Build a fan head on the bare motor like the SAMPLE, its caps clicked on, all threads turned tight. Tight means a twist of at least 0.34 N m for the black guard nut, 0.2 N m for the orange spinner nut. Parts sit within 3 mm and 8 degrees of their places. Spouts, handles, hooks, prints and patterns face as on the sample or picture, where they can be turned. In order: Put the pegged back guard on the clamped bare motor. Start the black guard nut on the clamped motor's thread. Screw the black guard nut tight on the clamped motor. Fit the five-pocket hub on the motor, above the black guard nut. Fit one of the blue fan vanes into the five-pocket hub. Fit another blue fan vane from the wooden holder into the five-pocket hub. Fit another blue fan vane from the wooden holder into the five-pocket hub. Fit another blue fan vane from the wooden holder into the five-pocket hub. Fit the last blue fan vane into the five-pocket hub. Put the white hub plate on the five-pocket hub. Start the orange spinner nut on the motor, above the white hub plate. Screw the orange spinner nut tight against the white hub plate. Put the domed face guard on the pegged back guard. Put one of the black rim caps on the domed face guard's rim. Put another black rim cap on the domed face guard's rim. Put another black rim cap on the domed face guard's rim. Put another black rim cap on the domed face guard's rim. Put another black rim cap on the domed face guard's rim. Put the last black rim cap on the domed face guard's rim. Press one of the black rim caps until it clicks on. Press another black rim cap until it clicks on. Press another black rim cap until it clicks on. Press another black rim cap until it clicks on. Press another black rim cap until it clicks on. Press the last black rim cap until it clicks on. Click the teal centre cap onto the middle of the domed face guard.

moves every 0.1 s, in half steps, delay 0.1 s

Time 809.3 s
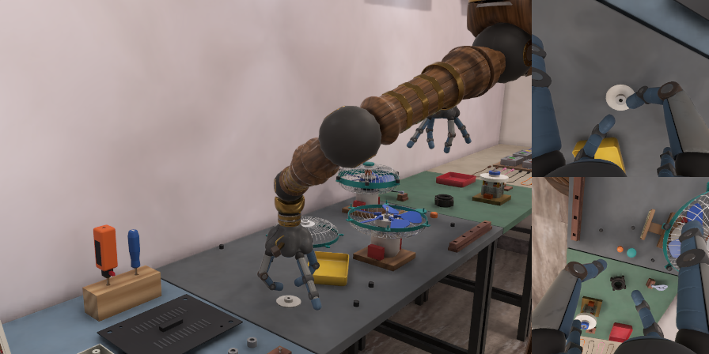C513 R666590749500600499469501595124t500429688i623500674m500572688r375500672e765508716 L513653564501600500410501457034t500527663i646500657m500473662r356500659e535537473

Rt500460491m500538491
hold
Rr502500501
hold
Rt500509500i496500501m500497500r505500501 L502502499500502500500
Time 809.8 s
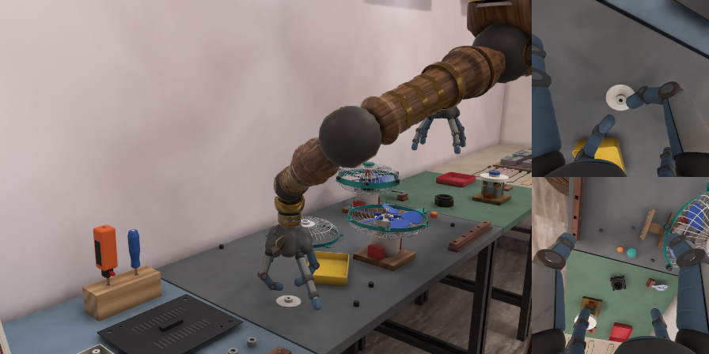C513 R666590749500600499469501595195t500389679i610500679m500610679r390500679e765508716 L513653564501600500410501457034t500527663i646500657m500473662r356500659e535537473

Rt500514500i490500500m500491500r510500500 L502510499
Ri488500500m500488500r512500500 L500522500
Rt500507500i489500500m500489500r511500500 L500534500e497516515
Rt500505500i489500500m500489500r511500500 L502540499
Rt500505500i489500500m500489500r511500500 L501532497
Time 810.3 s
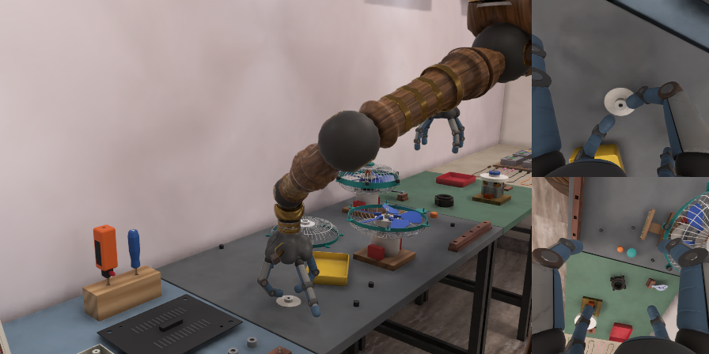C513 R666590749500600499469501595169t500405679i594500679m500594679r407500679e765508716 L513661564501600500409501458034t500527663i646500657m500473662r356500659e535541475

Rt500505500i489500500m500489500r511500500 L501520497
Rt500506500i489500500m500489500r511500500 L501508497
Rt500507500i489500500m500489500r512500500
Rt500508500i489500500m500489500r512500500
Rt500509500i488500500m500489500r512500500
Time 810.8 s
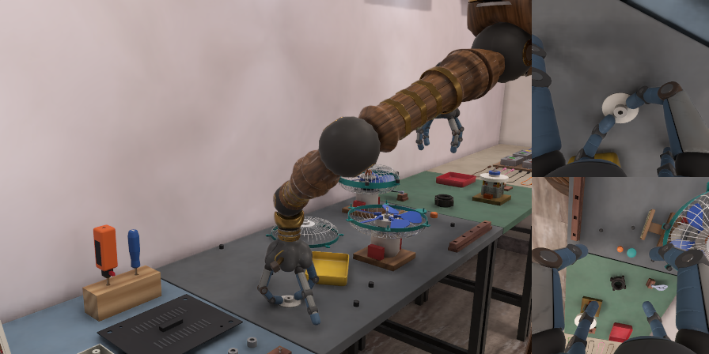C513 R666590749500600499469501595141t500416679i577500679m500577679r424500679e765508716 L513663564501600500409501458034t500527663i646500657m500473662r356500659e536542476

Rt500509500i488500500m500488500r512500500
Rt500509500i488500500m500488500r512500500
Rt500509500i488500500m500488500r512500500
Rt500509500i488500500m500488500r512500500 Lt500497500m500503500r498500498
Rt500511500i488500500m500488500r512500500 Lt500495500m500504500
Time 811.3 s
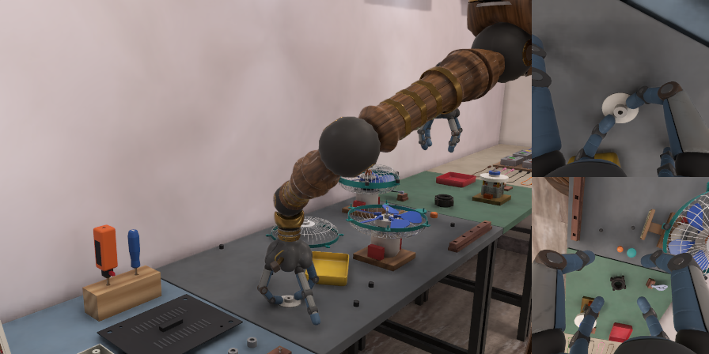C513 R666590749500600499469501595109t500430679i558500679m500559679r442500679e765508716 L513663564501600500409501458033t500526663i646500657m500474662r356500659e536542475

Rt500512500i487500500m500487500r513500500 Lt500495500m500504500
Rt500512500i487500500m500487500r513500500 Lt500495500m500504500r498500498
Rt500513500i487500500m500487500r513500500 Lt500495500m500504500
Rt500513500i487500500m500487500r513500500 Lt500495500m500505500
Rt500514499i489500499m500488499r506500499 Lt500498500m499500500
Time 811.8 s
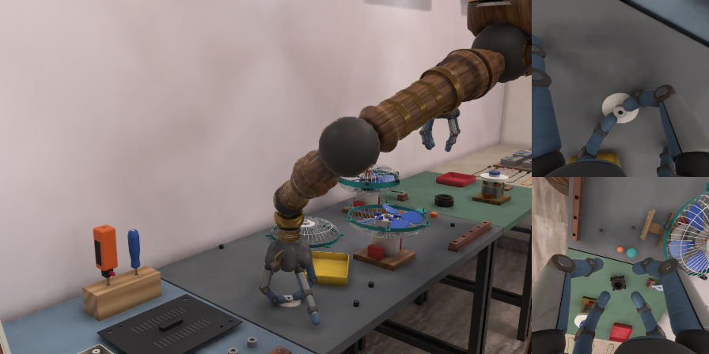C513 R666590749500600499469501595074t500448679i541500679m500542679r460500679e765508716 L513663564501600500409501458020t500519663i646500657m500479663r357500660e536542475

Rt500514499i494500499m500494499r506500499 Lt500499499i498500502m500503498r498500498
Rt500513500i496500500m500496500r504500500 L502498499t500498498i493500506m500504497r502500501
Rt500501499i496500499m500496499r505500499 L502492499t500497498i493500506m500505497r504500503
Rt500503498i490500497m500490497r510500497 L502478499i492500506r504500503
Rt500501500i499500500m500499500r501500500 L506454503i492500506r501500501
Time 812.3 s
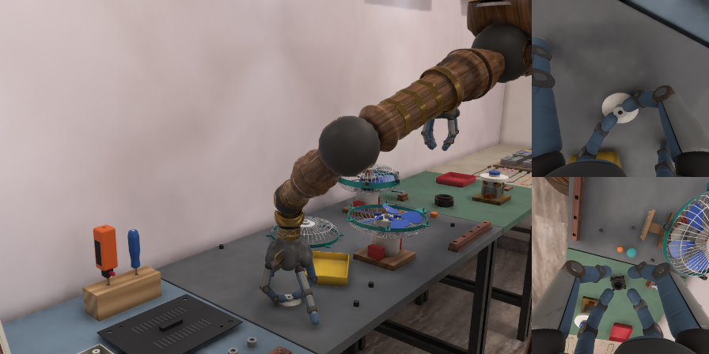C513 R666590749500600499469501595046t500464678i529500678m500529678r471500678e765508716 L513661564501600500409500458018t500518663i639500663m500480663r365500667e536541475

Rt500506499i496500498m500497498r503500498 L513430511i492500506r499500499
Rt500508498i493500497m500493497r507500497 L531414528i492500505
Rt500501501i504500502m500504502r496500502 L551410547
Rt500499501i501500501m500500501r500500501 L565420564i496500502r503500502
Rt500497502i507500503m500507503r493500503 L575436572i497500502r505500503
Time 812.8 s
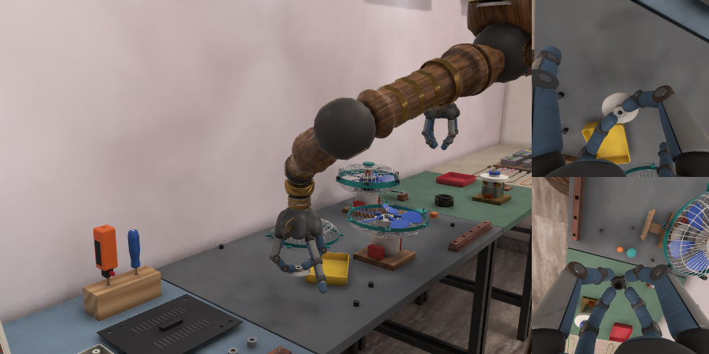C513 R666590748500600499469501595038t500470678i527500677m500527677r473500677e765508716 L521642572500600500409500458018t500518663i629500670m500480663r365500666e533534474

Rt500499501m500504501 L582448580e466504564
Ri504500501 L585456582r504500502e466512576
L587460581r504500502e468516584
L587462581
L584462580
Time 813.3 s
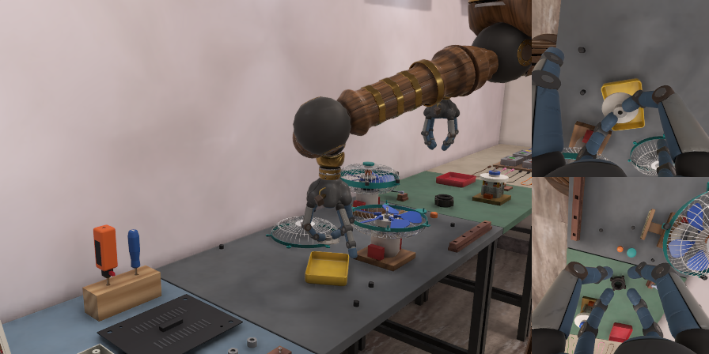C513 R666590749500600499469501595044t500468679i532500679m500532679r468500679e765508716 L545628596500600500409500458018t500518663i626500672m500480663r373500671e523536496

L586462579
L586462579
L584460580
L584460580
L584462580e498508627
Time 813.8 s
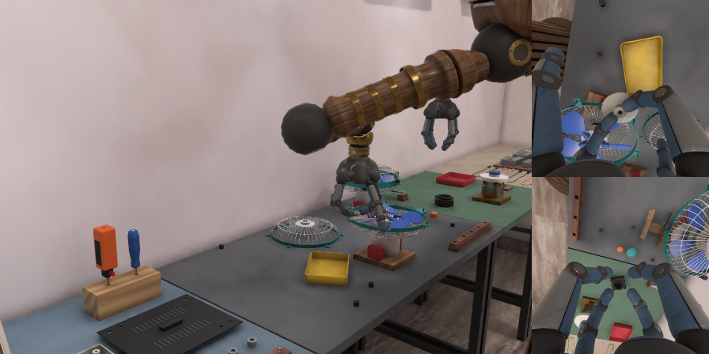C513 R666590749500600499469501595044t500468679i532500679m500532679r468500679e765508716 L569617618500600500409500458018t500518663i626500672m500480663r373500671e520542527

L586462579
L583462579
L578464573
L570468563
L550476545
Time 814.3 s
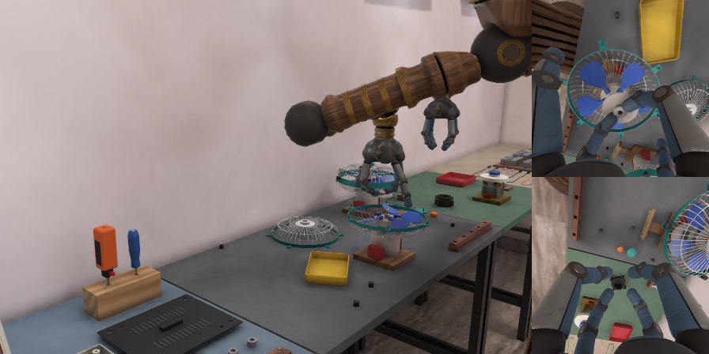C513 R666590749500600499469501595044t500468679i532500679m500532679r468500679e765508716 L590607639500600499409500458018t500518663i626500672m500480663r373500671e524543560

L530484527e509492543
L512492509
hold
hold
L501500497502500499500
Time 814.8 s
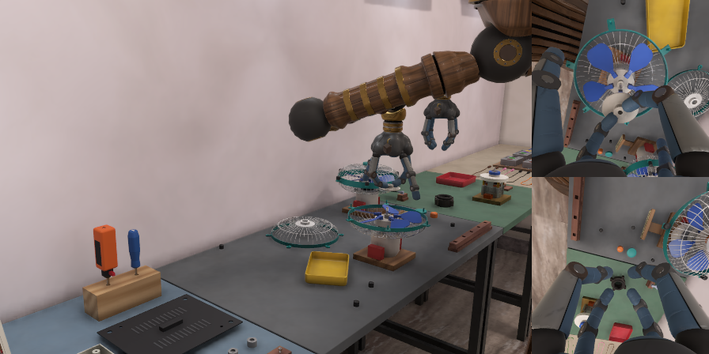C513 R666590749500600499469501595044t500468679i532500679m500532679r468500679e765508716 L594605643500600500409500458018t500518663i626500672m500480663r373500671e525542565

hold
L501498497
hold
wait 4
R500496496
hold
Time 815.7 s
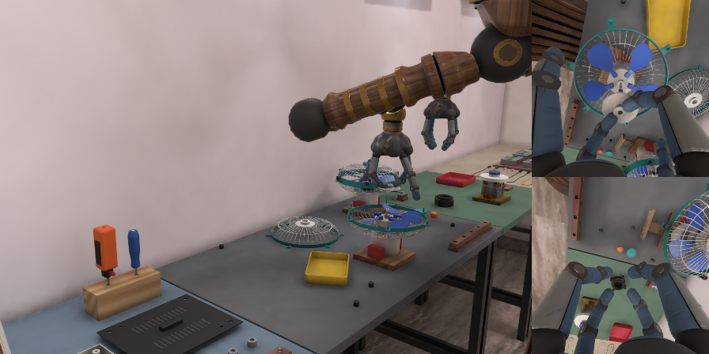C513 R666590749500600499469501595044t500468679i532500679m500532679r468500679e765508715 L595605643501600500409501458018t500518663i626500672m500480663r373500671e525542565

hold
L500500496
L498510492
L496522486
L492538479
L493550476
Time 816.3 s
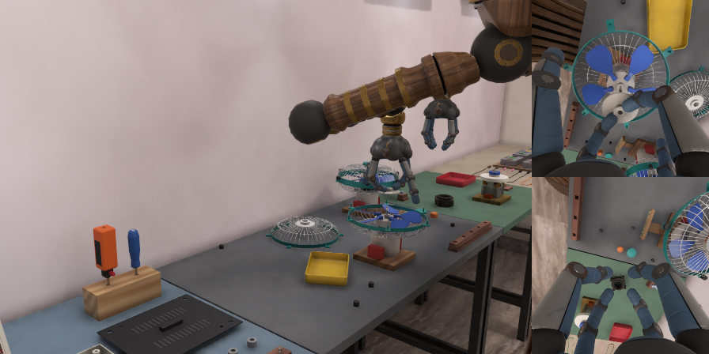C513 R666590749500600499469501595044t500468679i532500679m500532679r468500679e765508715 L594609642501600500409501458018t500518663i626500672m500480663r373500671e525543563

L494550482
L498540492
L501528497
L501518497
L501508497
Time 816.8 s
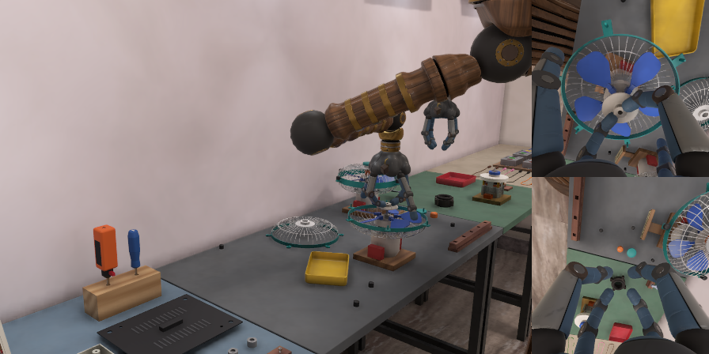C513 R666590749500600499469501595044t500468679i532500679m500532679r468500679e765508715 L593621639501600500409501458018t500518663i626500672m500480663r373500671e526549558

hold
hold
hold
hold
L501510497
L501522497
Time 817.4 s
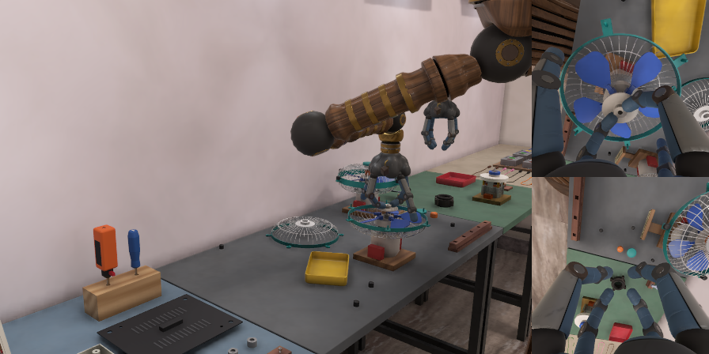C513 R666590749500600499469501595044t500468679i532500679m500532679r468500679e765508716 L593622639501600500409501458018t500518663i626500672m500480663r373500671e527550558

L501524497
L500518496
L500510496
hold
hold
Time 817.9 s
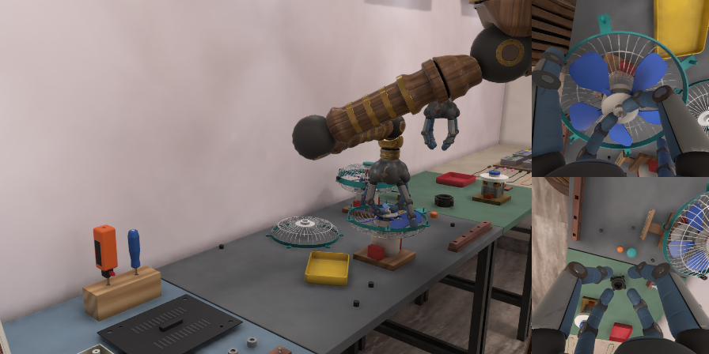C513 R666590748500600499469501595044t500468679i532500679m500532679r468500679e765508715 L593626639501600500409501458018t500518663i626500672m500480662r373500671e527552558

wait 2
Lt500498499m499503499
Lt500499499m500501499
Lt500501500m500499500
Lm500499500
Lt500502500m500498500
Lt500503500m500497500
Lt500504500m500497500
Lm500497500
R500498496 L501498497t500503500
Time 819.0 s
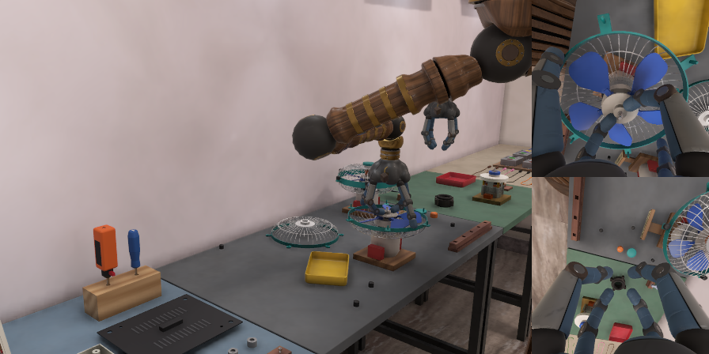C513 R666590749500600499469501595044t500468679i532500679m500532679r468500679e765508716 L593626639501600500409501458026t500521662i626500672m500476662r373500671e527552558

R500508496500492500500 L501488497m500499500
R501524495502482499500 L498476497m500501500
R501548495503466501500 L487456489i507500495r493500496e486470499
R501568495503450501500 L472438479i513500491r488500492e476458484
R500584493504438500500 L445434462t500500501i515500490r487500491e471458450
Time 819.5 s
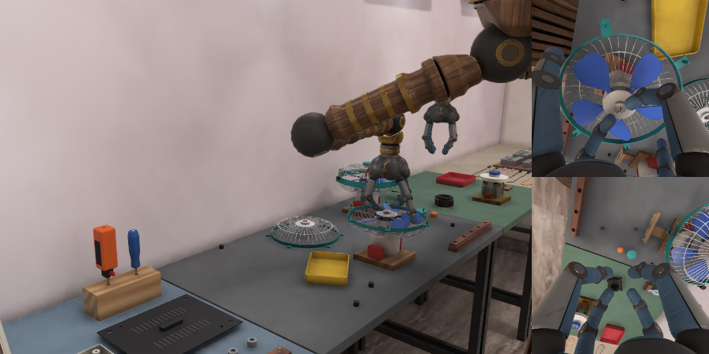C513 R666596748500600500456500590044t500468679i532500679m500532679r468500679e765510715 L592621638501600500409501458029t500524662i628500671m500476662r372500670e526549557

R500592493504432500500 L422442446i511500492r489500492
R499594491504430500500e486532504 L407454436i507500494r492500494
R499596491505430497500 L402464432
R500598493505430497500 L402472432i503500497r498500498
R501602495505430497500e478534506 L401476435
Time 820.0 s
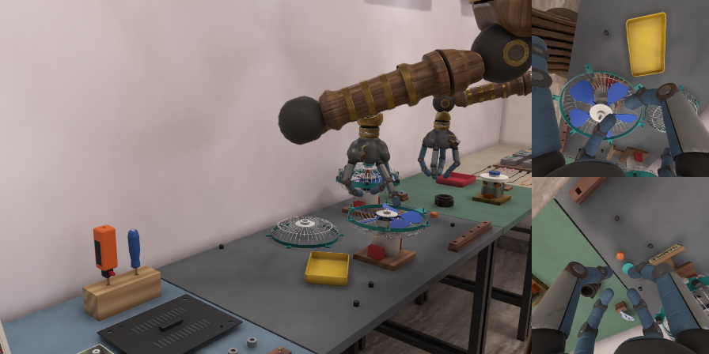C513 R666621747500600503411499546044t500468679i532500679m500532679r468500679e762520716 L571606625501600501409501458028t500524663i644500659m500476662r355500659e518538534

R502598496505436497500e475528508 L401476435
R500590496503446498500e472532507 L400476433r497500497
R501566497503464498500e477530504 L402476432
R501540497503482501500e485520502 L402476432
R501518497503494501500 L401474430
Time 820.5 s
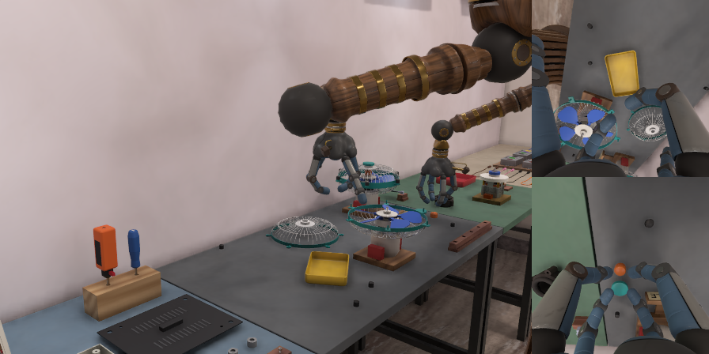C513 R667647747500600506400501494044t500468679i532500679m500532679r468500679e756528717 L544600608501600501409501458028t500524663i646500657m500476662r356500660e518528506

L400476433
R501498497500500500500 L400476433e517470442
L403476434e515464447
L408476438
L418478444
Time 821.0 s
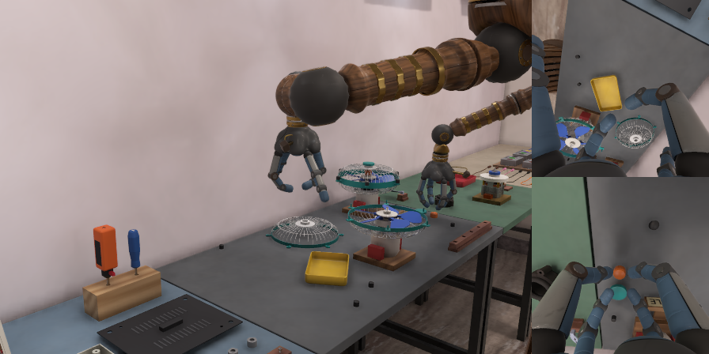C513 R667649747500600507400501491044t500468679i532500679m500532679r468500679e755529717 L516593590501600501409502458028t500524663i646500657m500476662r356500660e523520485

L438484458
L460490472
L482494485
hold
hold
